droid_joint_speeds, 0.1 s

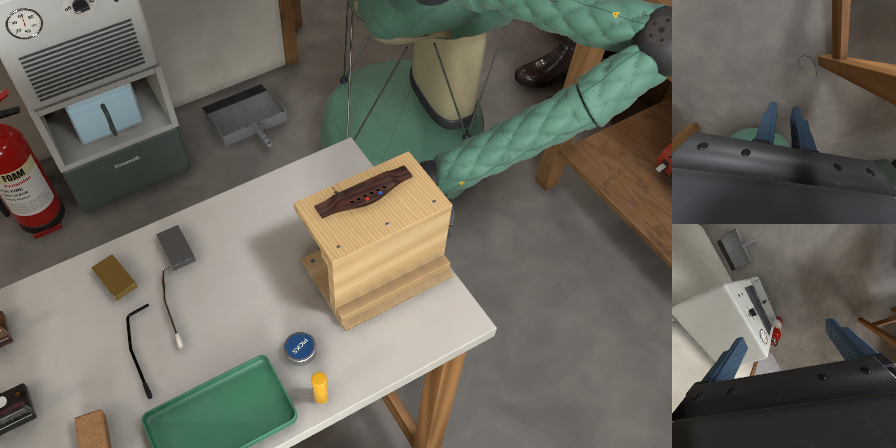R joints 118 21 -82 78 -67 111 -116, 768 3 1139, 0 0 -100, 0 100 0, 110. L joints 62 120 -103 134 72 -54 -89, 249 645 499, 0 0 -100, 95 -30 0, 20. Torso joints 362. Camera 726 1457 1867, -18 -55 -81, -93 36 -3

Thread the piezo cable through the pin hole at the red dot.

[0.00, 0.01, 0.00, 0.01, 0.00, -0.01, 0.01, 0.00, 0.00, -0.43, -0.49, -0.32, -0.45, 0.43, 0.13, 0.82, 0.005]
